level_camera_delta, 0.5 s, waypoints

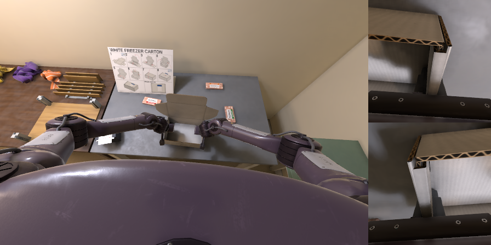R 120 817 344, 5 94 33, -99 1 12, 9. L -109 818 370, 5 94 34, -99 1 12, 9. Base. Camera 837, 0 89 45, 100 0 0

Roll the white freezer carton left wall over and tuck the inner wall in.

R500500500501499500525 L501500500500500500525 B500500500
